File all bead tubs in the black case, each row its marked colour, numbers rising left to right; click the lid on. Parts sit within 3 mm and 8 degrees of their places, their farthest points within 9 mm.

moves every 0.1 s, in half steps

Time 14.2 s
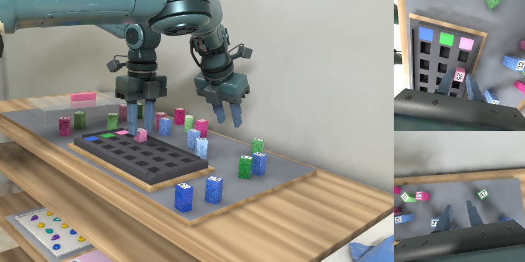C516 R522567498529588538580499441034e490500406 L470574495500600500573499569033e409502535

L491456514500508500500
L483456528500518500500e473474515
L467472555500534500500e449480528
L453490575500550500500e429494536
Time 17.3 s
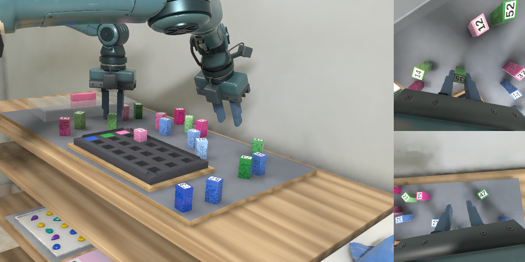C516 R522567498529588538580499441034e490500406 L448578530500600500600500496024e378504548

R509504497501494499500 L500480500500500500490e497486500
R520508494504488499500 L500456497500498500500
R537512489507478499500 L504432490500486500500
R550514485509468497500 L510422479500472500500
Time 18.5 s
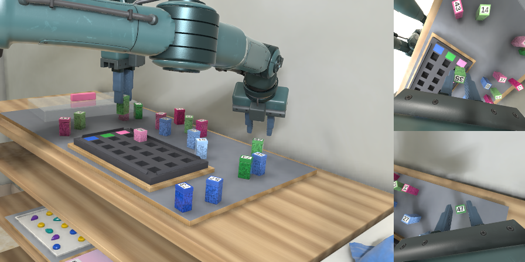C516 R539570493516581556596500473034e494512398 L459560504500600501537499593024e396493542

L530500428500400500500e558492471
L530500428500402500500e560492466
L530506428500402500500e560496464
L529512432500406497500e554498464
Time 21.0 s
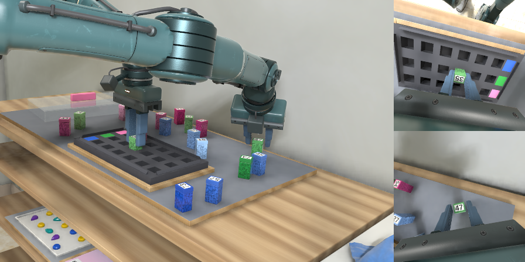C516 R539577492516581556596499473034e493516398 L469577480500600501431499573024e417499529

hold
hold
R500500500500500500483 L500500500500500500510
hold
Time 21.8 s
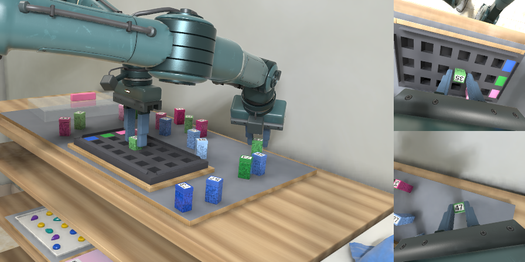C516 R539577492516581556596499473024e493516398 L469577480500600501431499573034e417499529

R500498500500500500490 L500494500
R500480500 L500482500
R499456499 L500468503
R483432494500504500500 L501456513500498500500
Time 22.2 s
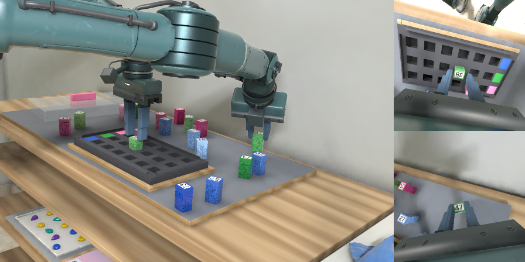C516 R538572492517581556596499472024e494514397 L469572481500600501431499573034e416498529

R463422488499510501500e516428465 L504456530500494500500e490488507
R432434480497518500500 L508472557500488500500e476486518
R405456473496524501500 L512490578500484500500e467488524
R384482465497528503500 L515500595500482500500
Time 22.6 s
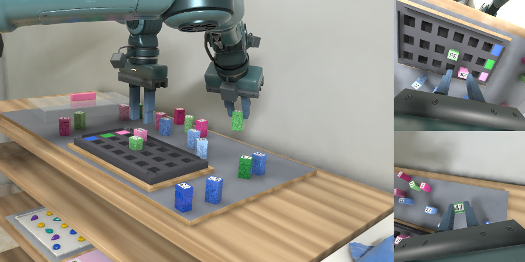C516 R523559488524582552591499459024e496497389 L471567493500600501425499566034e411494533

R377494461497530503500 L518500598500482500500
R373500460499532501500 L516502602500480500500
R372502461500532500500 L516500602500480500500
R373506463500532500500 L518500603500480500500
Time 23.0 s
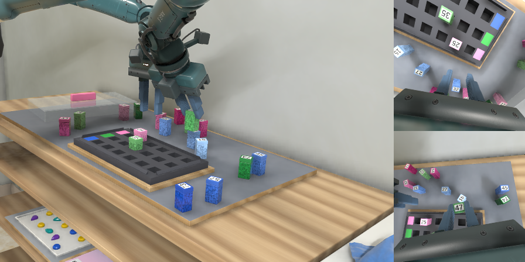C516 R497559480535582546580499440024e495487386 L474567514500600500417499555034e406496537

R379512463501532499500 L516500602501480499500e486502508
R400526470501526499500 L516508599501480499500
R424542477503518500500 L516514593501482499500
R458548488501510501500 L512522572500486500500
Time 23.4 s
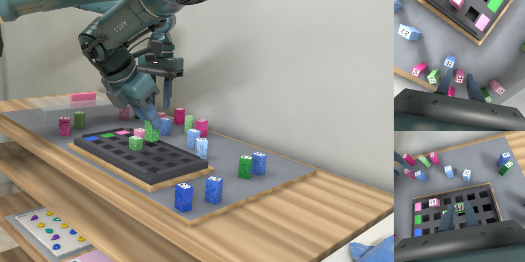C516 R478565474542581541569500428024e494489394 L478569534500600500410500543034e404499538

R483540494 L510522547500490500500
R497524500 L504516521
hold
L500500500
L500500500
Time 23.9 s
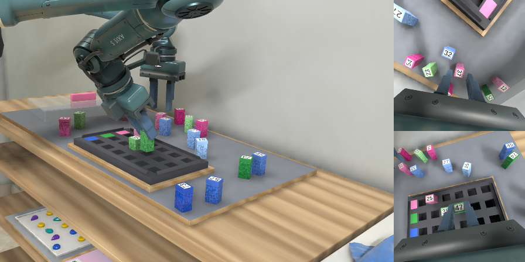C516 R478570474543581540569500428024e494494396 L478571538500600500409500541034e405501538

hold
R500504500 L500504500
R500508500 L501508499
R500512500 L501512499
R500512500 L500512500
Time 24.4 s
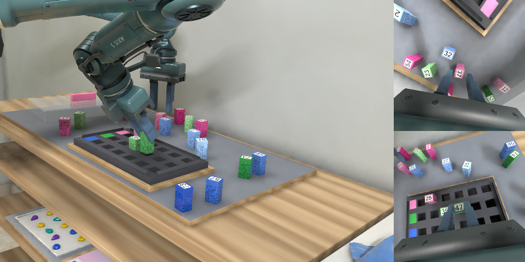C516 R478571474543581540569500427024e494495396 L479573538500600500409500541034e405502538

R499512499 L500512500
R499512499 L500510500
R500512500 L500510500
R500512500e499502504 L500512500
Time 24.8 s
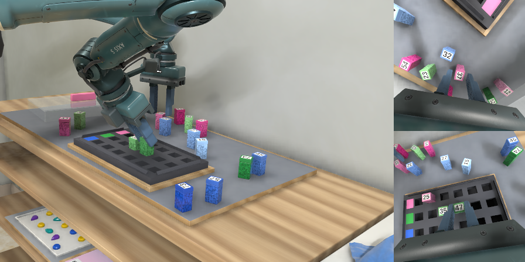C516 R478574474543581540569500428024e494496397 L479575538500600500409500541034e406503538

R500512500 L500512500
R500510500 L500512500
R500510500 L500510500
R500508500
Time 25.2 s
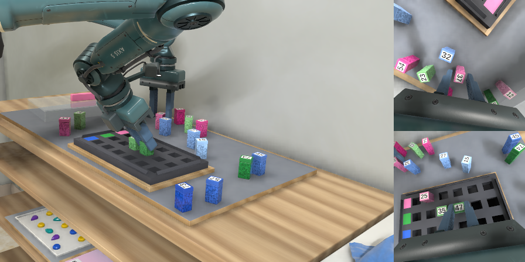C516 R477576474543581540569500428024e494497398 L479578538500600500409500541034e406504538

L500502500
hold
hold
R500500500500502500510 L500502500500500500479
R500498500
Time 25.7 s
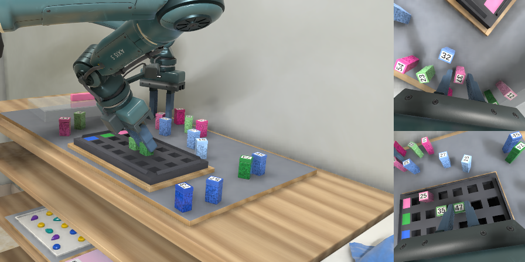C516 R477576474543581540569500427029e494498398 L479578538500600500409500541030e406504538

hold
hold
R500498500
R501494501 L501496501
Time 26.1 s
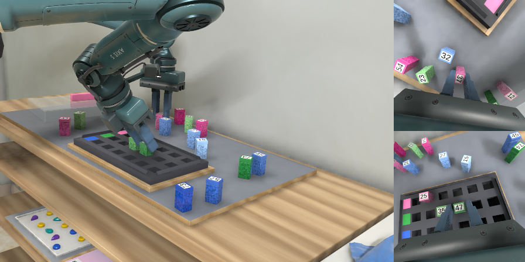C516 R477576474543581540568500427034e494498398 L479578538500600500409500541020e406505538

R500482500500498500500 L500478500
R501468499 L499456499500502500490e494474503
R510462496496498501500 L499434490500512500500e491462503
R521464496491494503500 L500424475500528500500e494456500
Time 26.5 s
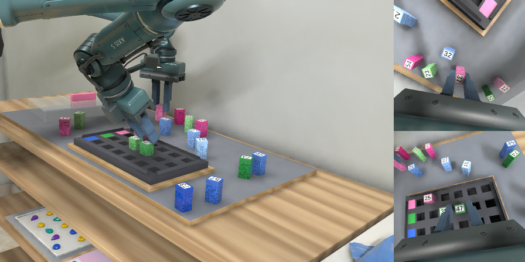C516 R478570473542581540569499428034e494493396 L479570538500600501410500543020e405500538

R542478492484490507500 L499436450500554500500
R561490485482486510500 L498456432500576500500
R572498482477484511500 L496480419499588501500
R575502482476482513500 L496492417499594501500
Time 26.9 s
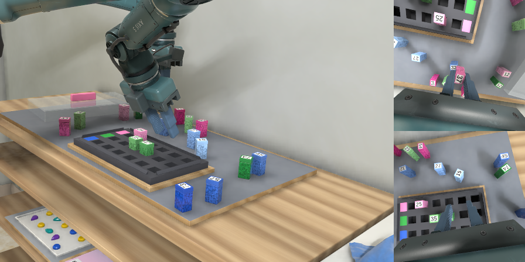C516 R489567471534588532575495435034e495489389 L478560525500600501441500581020e405495538

R575500482474482514500 L496500414500596500500e516498490
R575500482476480513500 L496500414500596500500e518494487
R575500482477480514500 L498500415500596500500e526496483
R574502481477480514500 L498502415500596500500e527500482
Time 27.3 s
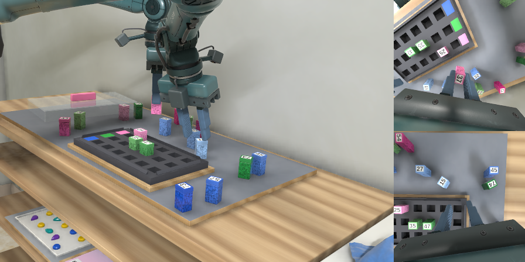C516 R505568467521596520584492446034e496490385 L477560507500600501506499600020e409495535

R575500482479480515500 L496506417500594500500e528502480
R575500482479478515500 L496512419500590500500e531506478
R574502483480480517500 L498528435499574501500e530516479
R568504483482480515500 L499544453499552501500e521520485
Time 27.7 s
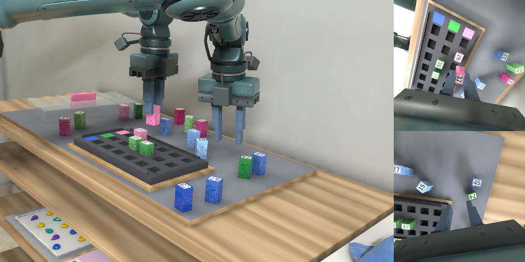C516 R521568463507599507591496459034e496495389 L477563491500600501563499578020e415496531

R552504488486486511500 L499546476500528500500e516524490
R534504492491490506500 L499536490e506518497
R516502496497496503500 L499520499500502500500
hold
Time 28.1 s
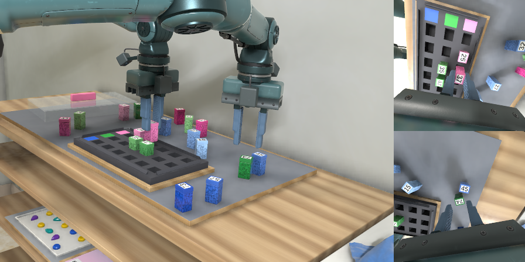C516 R528569461501600500594499467034e495499395 L477571488500600501573499569020e417500530

hold
hold
L500502500
L501506499
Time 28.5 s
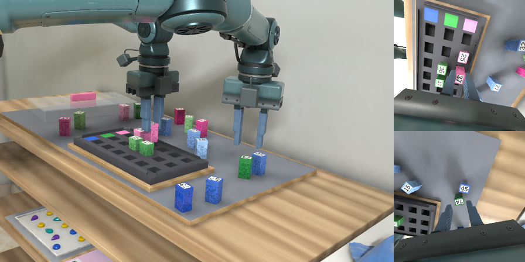C516 R528569461501600500594499466034e495499395 L477571488500600501573499569020e417500530

L501510499
L501512499
L500512500
L500512500
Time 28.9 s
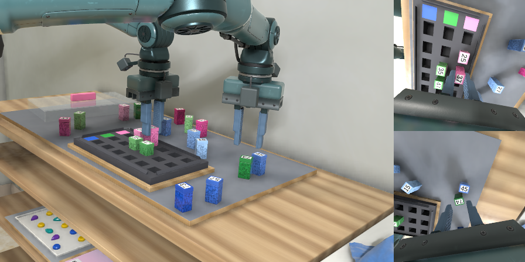C516 R528569461501600500594499466034e495499395 L477573488500600501573500569020e417501529

L500512500
L500512500
L500512500
L500512500
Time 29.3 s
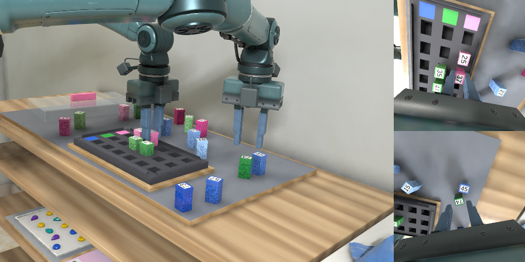C516 R528569461501600500594499466034e495499395 L477576488500600501573499569020e417502529

L500512500
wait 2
L500500500
hold
L500500500500500500513
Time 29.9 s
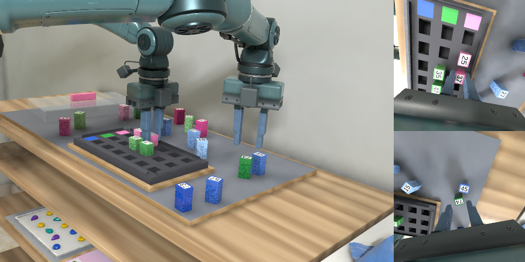C516 R528569461501600500594499466034e495499395 L477577488500600501572499569020e418503529

hold
L500498500
hold
L500496500
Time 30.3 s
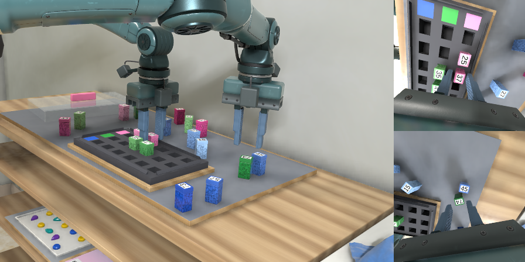C516 R528569461501600500594499466034e495499395 L477577488500600501573499569033e418503529

hold
L500496500
L500486500
L499470501
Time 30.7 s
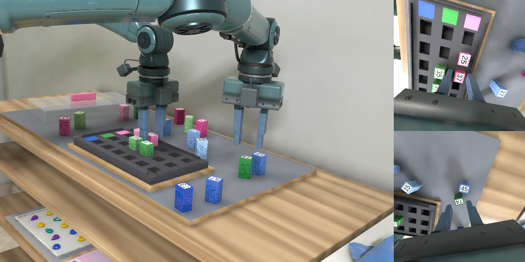C516 R528569461501600500594499466034e495499395 L477576488500600501572499569033e417503529

L506458514501506501500
L515454533504516501500
L531468565508532500500
L543486598511548500500e500492500
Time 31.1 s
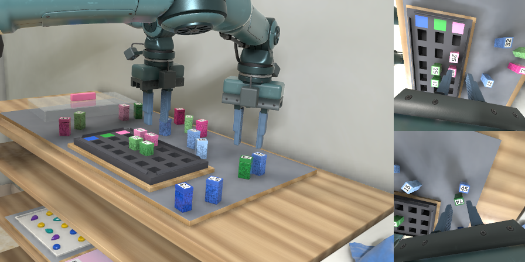C516 R528568461501600500594499466034e495499395 L480567494500600504580498560033e416499530

L552498620514558503500e504496496
L556500628516562504500e514504489
L556506625517562506500e521510482
L555514620516560507500e526516475
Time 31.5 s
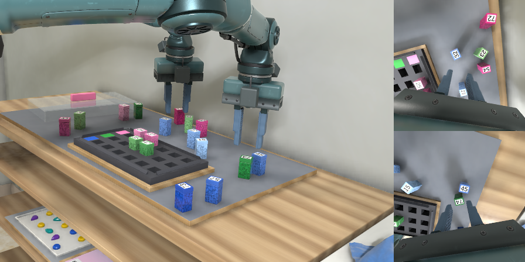C516 R528569461501600500594499466034e495499395 L491567520500599514598497522033e419500528

L543518598513548504500
L528522565510532504500
L515516533506516503500
L507508510503506500500
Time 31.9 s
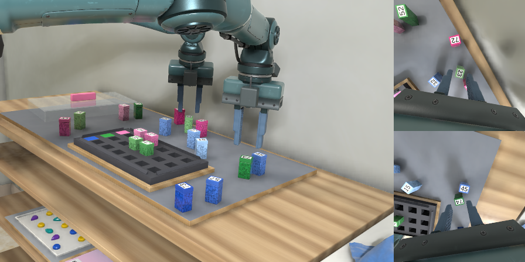C516 R528569461501600500594499466034e495499395 L497571534500598520600501497033e423503523

L501502501
hold
hold
L500506500
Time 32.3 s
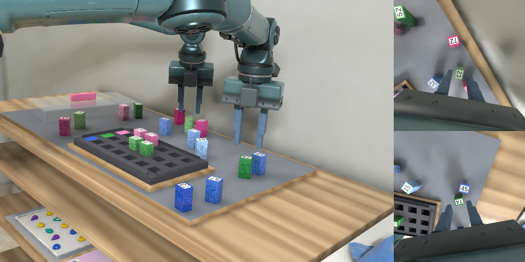C516 R528569461501600500594499466034e495499395 L497571535501598521600500497033e423504524

L501512501
L501522501
L500524500
L499524499
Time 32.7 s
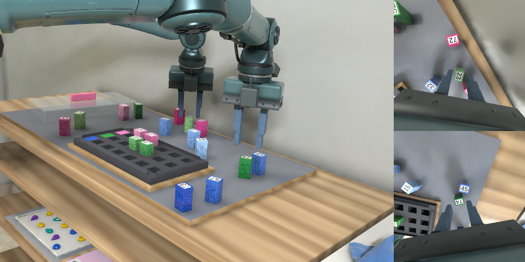C516 R528569461501600500594499466034e495499395 L497575535501598520600500497033e424506523

L500518500
L500512500
hold
hold
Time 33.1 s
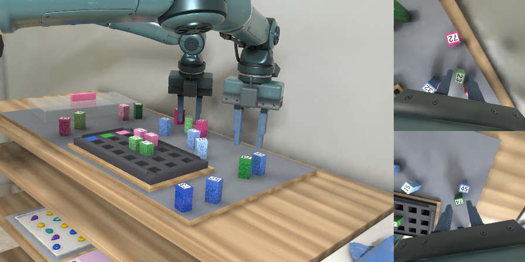C516 R528569461501600500594499466034e495499395 L497577535501598521600500497033e424507523

hold
L500500500500500500480
L500502500
hold
hold
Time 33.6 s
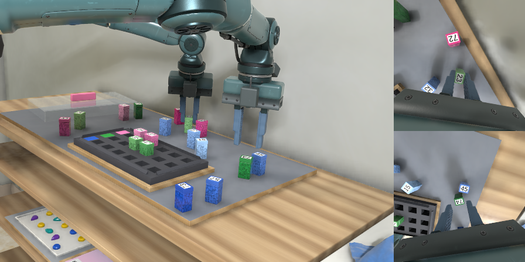C516 R528569461501600500594499466034e495499395 L497578535501598521600500497020e424507523

hold
L500496500
L500478500
L499456499500500500490
R500500500 L492432489500494500500
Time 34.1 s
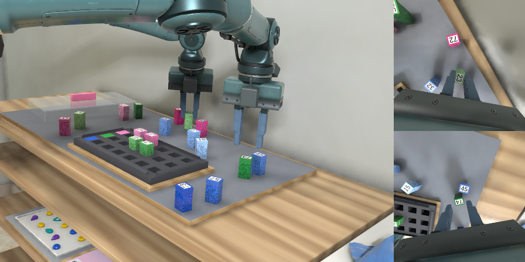C516 R528569461501600500594499466034e495499395 L497573535501598521600500497020e423505524

L478422472500486500500e486450517
L459434447497474500500e474448522
L441456423497462500500
L430480409499456501500
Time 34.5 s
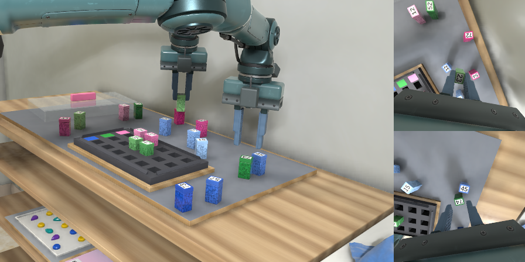C516 R528569461501600500594499466034e495499395 L490560525498598520599499514020e418496528

L426494405499454501500
L424502403499452501500e483484511
L426502402499452501500
L427506403500452503500
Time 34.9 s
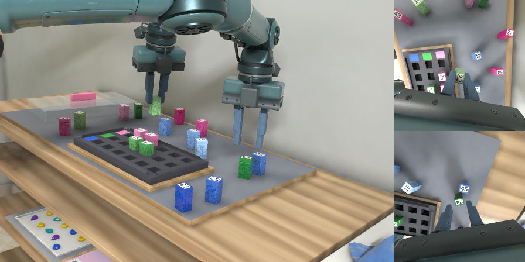C516 R528568461501600500594499466034e495499395 L475559505492598518589499545020e414492531

L430514406500454503500
L442532422500462503500
L459544445499474501500e513518493
L479546470499486501500e510514493
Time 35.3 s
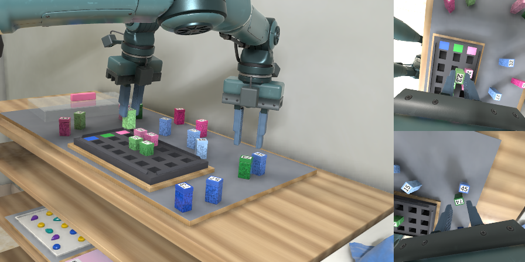C516 R528569461501600500594499466034e495499395 L463565489487598516574499567020e416494530

L492538489500494500500e507514496
L497522497
L500508500
hold
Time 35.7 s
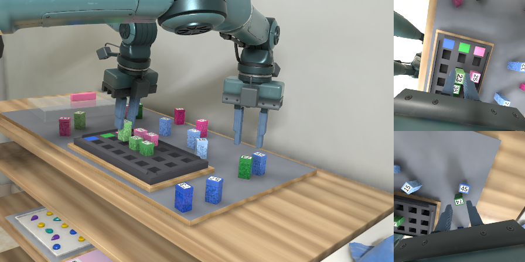C516 R528568461501600500594499466034e495499395 L462570488487598516572499569020e417496529

hold
hold
L500504500
L500508500
L500512500
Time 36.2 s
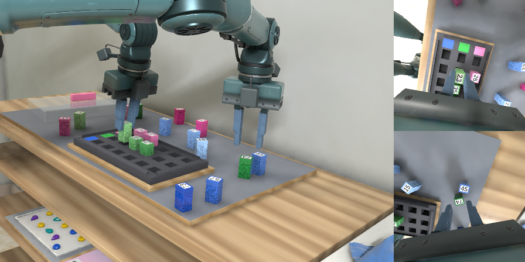C516 R528569461501600500594499466034e495499395 L462571488487598516572499569020e417497529

L500512500
L500512500
L500512500
L500512500
